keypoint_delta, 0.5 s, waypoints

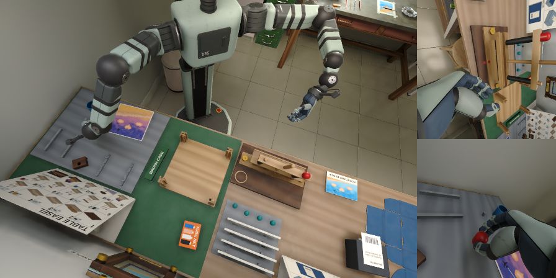R -530 855 405, -31 94 -14, -43 -1 90, 18, tips 13 24 104, 20 55 105, 5 54 105, -9 36 47. L 386 719 442, -88 4 -47, -20 -93 30, 20, tips 12 -23 105, 18 -55 105, 3 -55 105, -10 -56 102. Base. Camera 962, 3 91 42, 100 -3 0

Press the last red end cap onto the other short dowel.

R501499500493501514506501487t500516495i498491498m500491496r500499501 L501500501501505498499496501t500500500i500500500m500501500r500500500 B558572502
